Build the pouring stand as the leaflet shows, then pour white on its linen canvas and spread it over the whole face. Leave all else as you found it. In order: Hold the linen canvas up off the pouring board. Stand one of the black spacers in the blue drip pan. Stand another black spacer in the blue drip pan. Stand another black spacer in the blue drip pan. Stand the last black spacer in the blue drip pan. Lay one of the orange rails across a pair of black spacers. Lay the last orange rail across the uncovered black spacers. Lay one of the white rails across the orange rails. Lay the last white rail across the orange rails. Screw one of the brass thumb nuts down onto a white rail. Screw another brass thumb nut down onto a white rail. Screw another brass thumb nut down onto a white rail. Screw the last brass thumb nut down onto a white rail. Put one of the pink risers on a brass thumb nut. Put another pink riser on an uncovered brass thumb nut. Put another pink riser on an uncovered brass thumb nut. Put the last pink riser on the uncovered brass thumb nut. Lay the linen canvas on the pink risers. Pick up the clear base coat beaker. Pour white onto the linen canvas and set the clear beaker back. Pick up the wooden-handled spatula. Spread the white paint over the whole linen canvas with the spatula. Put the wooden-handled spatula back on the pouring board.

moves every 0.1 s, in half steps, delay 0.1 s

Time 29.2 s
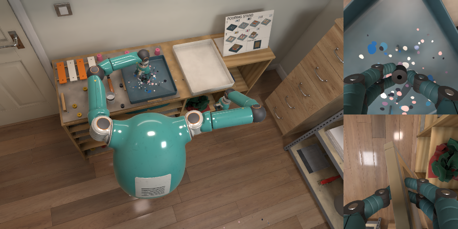C562 R631875453500600500462500592009t500487644i512513646m488512646e643770396 L493847491500600501407500538014t500516645i512485646m488486646e430788450

L492504462
L493504464
L496508474
L498510488498502501500
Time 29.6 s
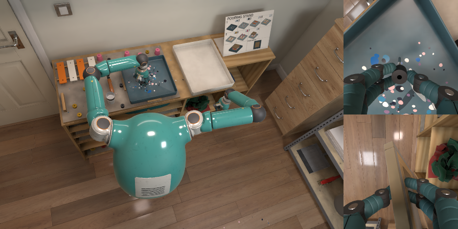C562 R631875453500600500462500592009t500487644i512513646m488512646e643770396 L492847484500600501407500538014t500516645i512485646m488486646e426788449

L499514496
L499514498
L500508500
L500502500
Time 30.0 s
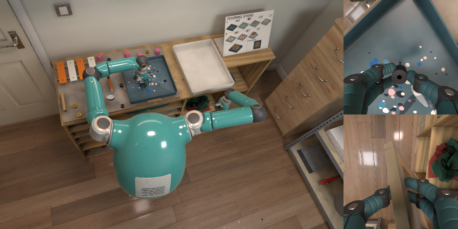C562 R631875453500600500462500592009t500487644i512513646m488512646e643770396 L492850483500600500408500538014t500516645i512485646m488486646e425790449

hold
hold
L500514500
L500530500
L500540500i500512495
